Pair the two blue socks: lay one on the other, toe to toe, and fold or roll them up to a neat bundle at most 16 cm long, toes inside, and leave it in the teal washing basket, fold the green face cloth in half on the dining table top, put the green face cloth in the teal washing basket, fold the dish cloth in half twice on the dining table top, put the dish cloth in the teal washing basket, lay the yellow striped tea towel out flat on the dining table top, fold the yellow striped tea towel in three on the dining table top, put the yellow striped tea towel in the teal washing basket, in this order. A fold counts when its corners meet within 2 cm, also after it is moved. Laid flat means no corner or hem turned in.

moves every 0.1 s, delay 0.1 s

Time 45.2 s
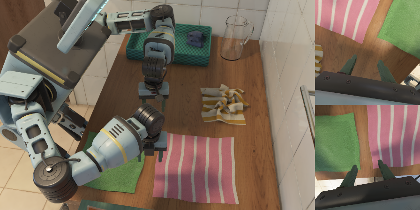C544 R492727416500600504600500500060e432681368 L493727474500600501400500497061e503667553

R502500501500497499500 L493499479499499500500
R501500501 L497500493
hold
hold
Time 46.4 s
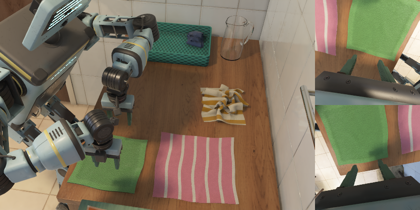C544 R452726410501600504599499484060e388682373 L459726459500600500401500516061e487667532

hold
hold
hold
hold
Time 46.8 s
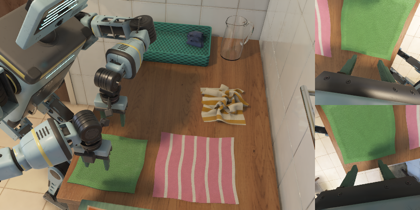C544 R448727409501600504598500482060e377682375 L456727458500600500402500518061e483667531

hold
hold
hold
R500500500
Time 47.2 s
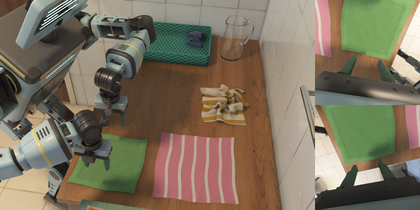C544 R447727409501600504598500482060e378682375 L456727458500600500402500518061e483667531

L500500500
hold
R500505500 L500505500
R500514500 L500514500
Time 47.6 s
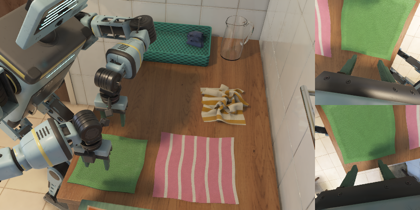C544 R447727409501600504598500482060e378682375 L456727458500600500402500518061e483667531

R500523500 L501524500
R501531500 L501533499
R501533500 L501535499
R500529500 L501530499e501514499
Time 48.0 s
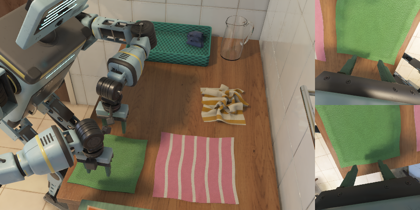C544 R447736409501600504598500482060e377686375 L456737458500600500402500518061e484673530

R500519500 L501520500e500509498
R500508499500500500500 L500509500e500505499
R500502500
hold
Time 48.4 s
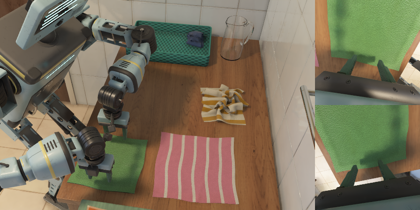C544 R448745409501600504598500482060e377690375 L456746458500600500402500518061e484678529

hold
R502510502 L499510503
R504520504500501500500 L499521506500501500500
R503523504 L499523505
R501519502500500500485 L500519502500500500484
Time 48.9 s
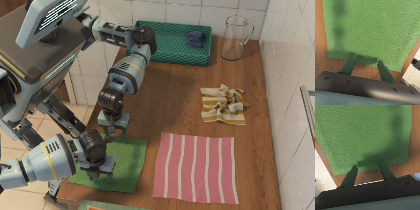C544 R448748410501600504598500482060e378692376 L456749459500600500402500518061e485681530

R499511500 L499511500
R497507500500500501490 L499506501500500500490
R498507500500500501490 L500507500500500500490e499499498
R498507500500500501490 L499507500501500500490
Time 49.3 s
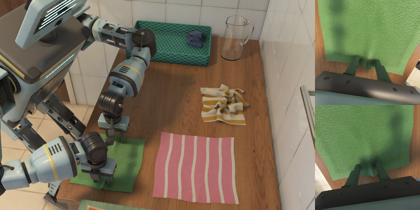C544 R448753411501600503598499481044e379694376 L456754460500600500402500519045e485683530

R497507499501500501490 L499506501501500500490
R497507499501500501490 L499506501500500500490
R497507499500500501490 L500507501500500500490
R497507500500500501490 L499507501501500500490
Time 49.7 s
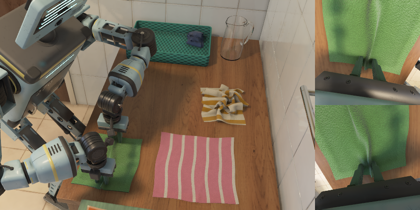C544 R448753411501600504598499481025e378694376 L455754460500600499402500519026e485682530

R497507500500500501491 L500507501501500500491
R498507500500500501491 L500507501501500500491
R498507499500500501494 L501507501501500500495
R498507499501500501495
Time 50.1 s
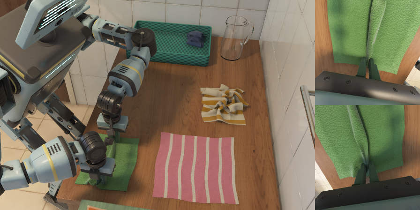C544 R448753411502600503598499481010e378694376 L455754460500600499402501519009e485682529

hold
R499506499 L501505501
R499499499500500501500 L501498501
R499490499 L501488501
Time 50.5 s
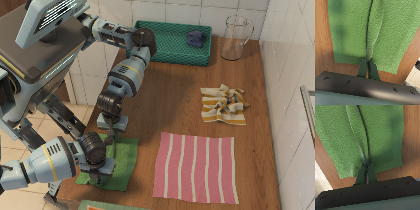C544 R448753411501600504598499481007e378694376 L455754460500600499402501519006e485682529

R501475499e501486499 L502473500
R502461499e502481499 L503460500500500500500
R506455499e507480501 L506455500
R512456497e511482503 L511455499
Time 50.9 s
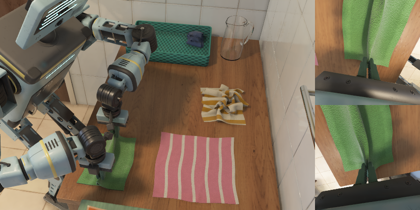C544 R448743411501600504598500481006e378689375 L456743460500600500402500519006e485676530

R525463494e522484508 L525462496
R537473492e532487513 L537472493
R545482492e536490517 L544481492
R545487491 L545486492
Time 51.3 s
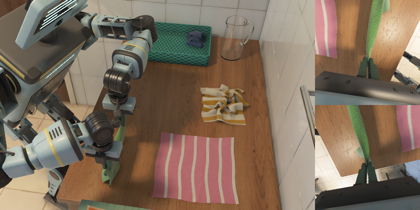C544 R458726409501600504598500481006e387682379 L466726458500600500402500519006e485669533

R538490492 L538491494500500500500
R527495495 L527496496
R509506498 L510507498
R491518500 L492519501
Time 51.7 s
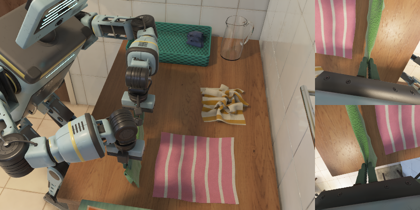C544 R474722406500600505598501481006e400679387 L481722455500600500402500519006e484668532

R479526502 L480525503e502507501
R473526504499500499500 L474526505500500499500
R468521506499500497500 L470521507500500497500
R465514506499500496500 L467516507500500496500
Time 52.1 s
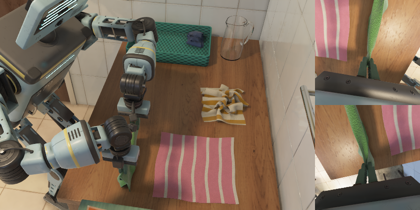C544 R468731407501600504598500481006e394684382 L475731456501600499402501519006e485671533

R465513506499500494500 L466513506499500494500
R468515506499500491500e462503486 L469514506498500491500
R473517504498500488500e458506487 L475516505498500488500e492493487
R477517503497500485500e458509490 L479517504498500485500
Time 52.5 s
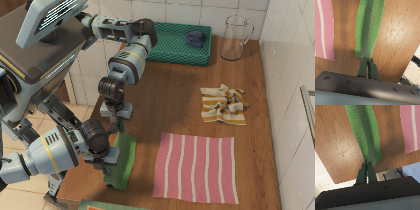C544 R454738410511599502598490481006e378687375 L461738459511599497402511519006e484672531

R478518504497500484500 L480518504497500484500
R478518504497500485500 L479518504497499485490
R478517505498500488500 L479517505498499488500
R478515505499500491500 L479515504499500492500
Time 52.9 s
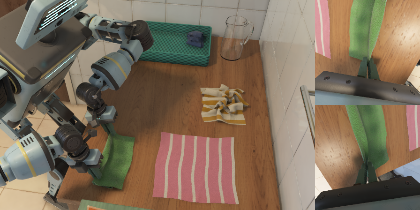C544 R445745411530595498594470482006e361691372 L452745460530595493407531518005e479670522

R484510503500500494500 L485510503500500496500
R491505502500500497500 L492506502500500498500
R495503501 L496503501500500498500
R497502501499500499514 L497502501500500499515
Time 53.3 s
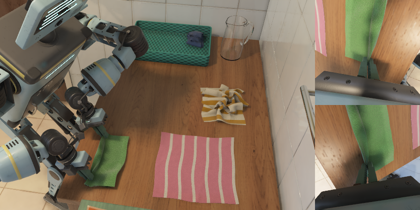C544 R437750413542591496589458483006e351693372 L444750462540591492410541517005e475671516

R495500501 L495499501
R494498501500500500526 L494497501500500499530
R494496501 L493496501
R494496501 L494497501500500500500
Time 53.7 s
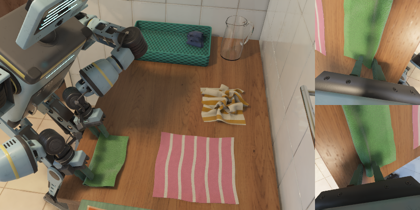C544 R435750413542591496589458483027e349693372 L443750462541591492411542517026e474671514

R496498501 L497498501
hold
L500500500
hold
R499499500 L499499500500500501500
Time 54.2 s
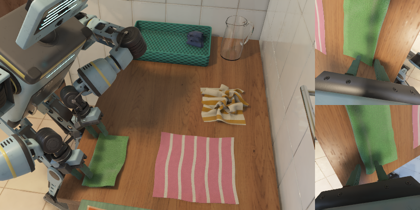C544 R433749414542591496589458483040e347692372 L441749463542591492411542517040e473671514

R497492500501500504500 L496492501501500504500
R494484501502500509509 L494484501502500509508
R496479500502500516500 L496479501503500515500
R500478499503500520516 L500479501504500520517e518500524
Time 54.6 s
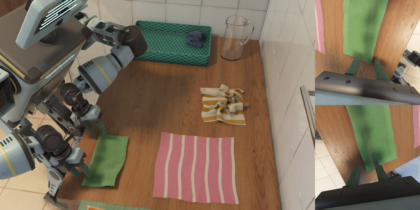C544 R432747414538592497591462483040e348691372 L439747463538592493409538517040e475670516

R508485498503500520500 L508488500503500520500e518507525
R513494497502500516500 L514498499502500516500e515512521
R509499498501500509500e524495503 L510502499502500509500
R503500499500500503500e508495501
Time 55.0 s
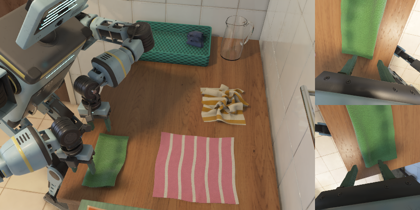C544 R434739413512599501598489481060e364688372 L441740463511599497402511519059e482673526

L499500500500500500500
hold
hold
hold
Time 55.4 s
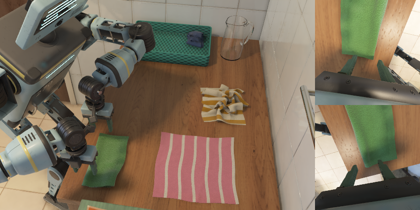C544 R435739413506600501598494481060e366687372 L443740463506600499402506519059e483673527

R501509495499499500500 L498508499500498500500
R502518491498497500500 L497518499500497500500
R502525491498497500500 L497525498500497500500
R501528494499498500500 L498528498500498500500
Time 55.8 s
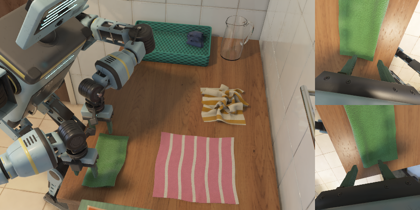C544 R436743411506600500598494483060e365688372 L442744463506600499402506516059e482676526

R500525497 L499525499500499500500
R501518499500499500479 L501518500500499499479
R505509499499499499500 L505509500500500498500
R509505499499500497469 L508505500500500498477
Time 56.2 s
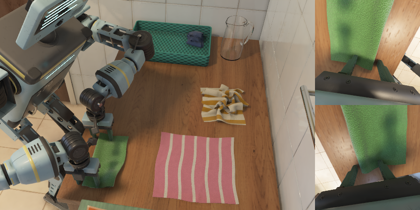C544 R436753409506600499599494486059e365692373 L442754462507600499401507514051e482682524

R508505499500500497500 L508505499500500498500
R505505499500500498490 L506505500500500497490
R505505499500500497490 L508505500500500496500e499495499
R505505499500501497490 L506505500500500497490
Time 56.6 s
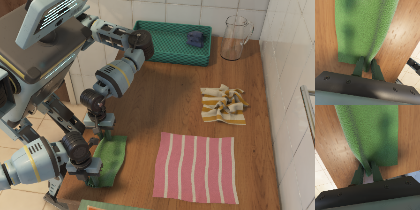C544 R440753409512599498598487486021e366693373 L445754462512599498402512514019e482681524

R504506498500501498491 L506505500500500498500
R504506499500500500493 L505505500500500499494
R504506499500500500494 L506506500501500500494
R504506499500500500495 L506506500501500500500
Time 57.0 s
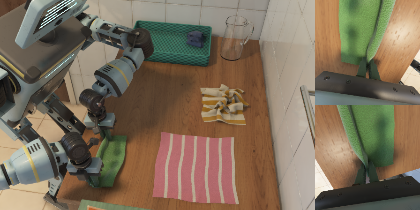C544 R441753408517599498598483486010e365693373 L447754461516599497402516514008e481679524

R503507498500500501495 L505506500
R502507498500500501495
hold
R501507499
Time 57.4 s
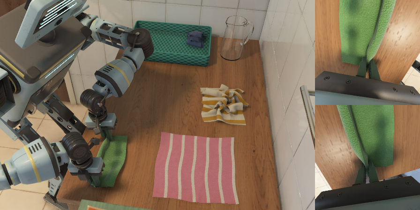C544 R442753408517598498598482487009e366693373 L448754461516599497402517514008e481679524

R501505499 L503504500
R503498499500501503500 L504497500501500502500
R504488498501501505500 L506486500501500504500
R506474498501500507500 L508471500501500506500
R509461499501500508500 L508458499501500508500
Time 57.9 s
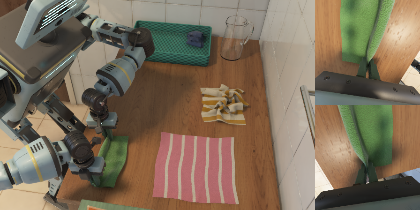C544 R443750408514599498598486486007e368692373 L449751461514599498402514514008e482678525

R515454498501499508500e526478505 L511453498501499508500e504480513
R522454496501498507500 L515454497501498507500
R532460494500494501500 L521460495501495501500
R541467492500491496500 L526467493501491496500
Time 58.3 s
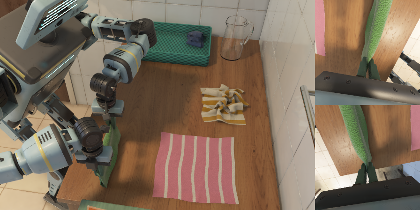C544 R450732407503600500599497487007e378684375 L454732460503600499401503513007e484670531

R546472491500490493500 L528471491500490493500
R548475492500490492500 L529474491500490493500
R548476492500490493500 L529475491500490493500e492481496
R546476491500491493500 L529476492500490493500
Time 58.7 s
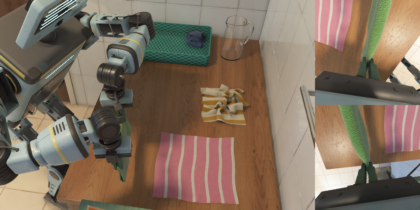C544 R469718403511599501599489501007e391679381 L466718457511599501401511499007e482663530

R539479493500492493500 L524479493500492494500
R530485495499494494500 L518485495500494495500
R517492497499496497500 L510492497500496497500
hold
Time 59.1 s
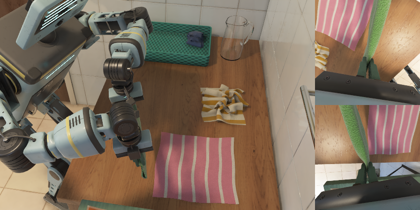C544 R485710401519598503597481512007e402675388 L476710454519598503403519488007e479657528

hold
R499501499500500499500
hold
R500500500
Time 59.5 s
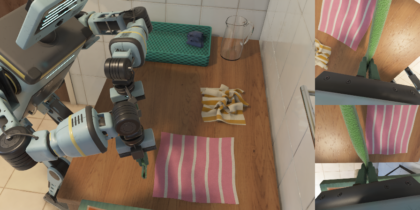C544 R488708400520598503597480514007e403675389 L478709453520598503403520486007e479657528

hold
B501501504
B501502511
B502503519
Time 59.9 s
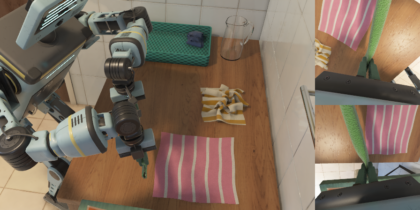C544 R488709400521598503597479515007e403675389 L478709454520598503403520485007e479657528

B503505527
B503507534
B504508542
B505510549
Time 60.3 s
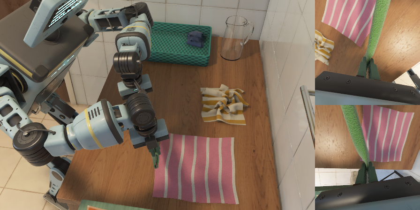C544 R499709412520598505595479522007e415675394 L485709464520598505405520478007e480657539

B505511555
B506512560
B506513566
B506514571
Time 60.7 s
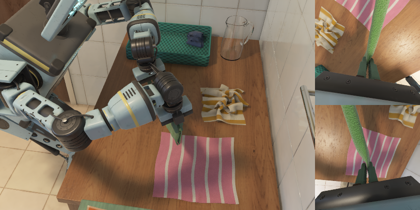C544 R519709439519598508590479538007e440675407 L497709489519598508410521462007e479657561

B507514574
B507515577
B507516579
B507516580
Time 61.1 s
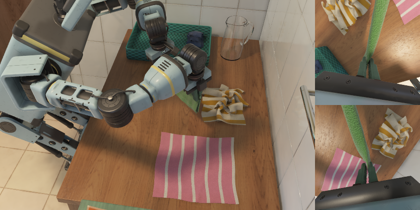C544 R539709481517598512579479557007e469675432 L506709524517598512421521443007e472657591

B508516581
B508516581
B507515580
B507515578
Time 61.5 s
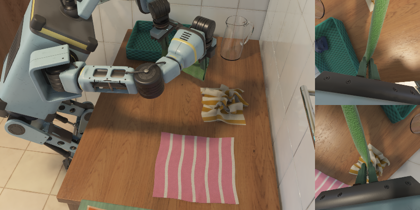C544 R549709532513598516563479575007e493675466 L506709565513598516437521425007e457657621

B507515575
B506514572
B506513568
B506512563
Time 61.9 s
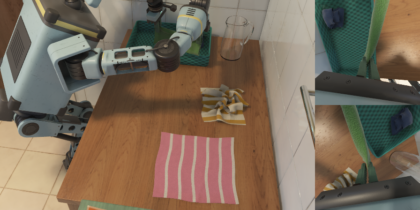C544 R547709579509598519544479588007e508675503 L498709602509598518456520412007e437657645

B505511557
B505510550
B505509544
B504507537
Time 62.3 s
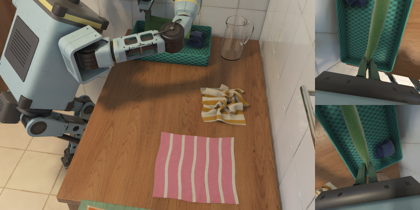C544 R539709611506598520529479593007e513675533 L487709625506598519471520406007e417657660

B503505530
B502504522
B501503514
hold
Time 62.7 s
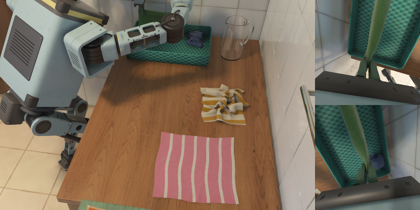C544 R530709633504598520518479596007e514675549 L477709641504598520482520404007e406657666

hold
hold
hold
hold
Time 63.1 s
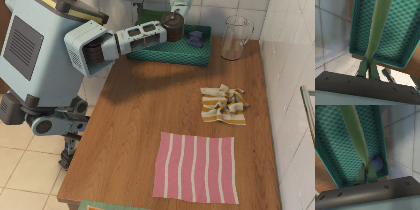C544 R529709634504598521517479596007e513675550 L476709642504598520483521404007e405657666

hold
hold
hold
hold
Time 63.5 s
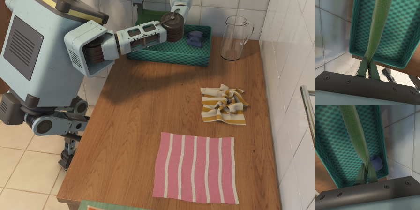C544 R529709634503598521517479596007e513675550 L476709642503598520483521404007e405657666

hold
hold
hold
hold
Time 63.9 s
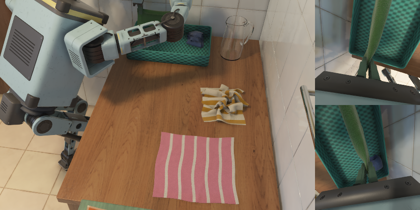C544 R529709634503598521517479596007e514675550 L476709642503598520483521404007e405657666

hold
hold
hold
R501510508 L501510508
